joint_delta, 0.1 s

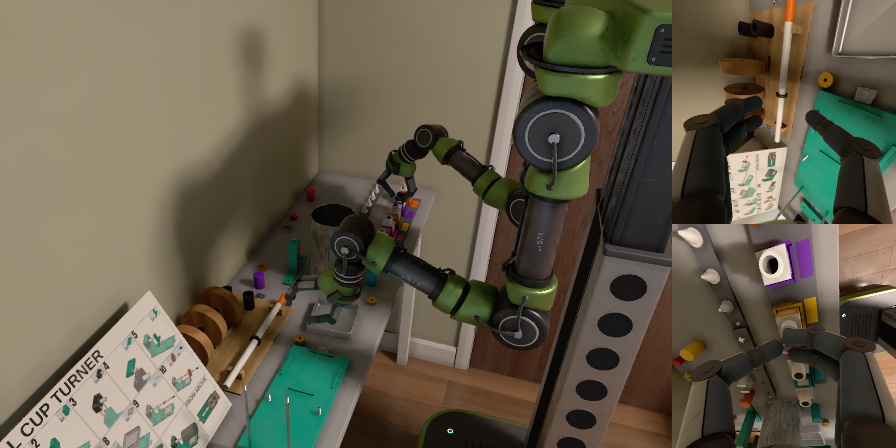R joints 31 -11 118 17 -65 157, 432 -395 901, 9 -1 -100, -98 16 -9, 1, tips 0 -9 129, 12 7 130, -12 11 132. L joints -3 -8 119 0 -106 3, 506 202 929, 71 0 -71, -71 0 -71, 47, tips 0 33 145, 12 -31 147, -12 -31 147. Torso joints 684. Base. Camera 157 1104 1751, 25 -81 -53, -95 -30 2

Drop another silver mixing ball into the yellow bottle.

R503494479500526491499t500502499i500500500m500496498 L500500500500500500501t500500500i500499500m500499500 B500500500
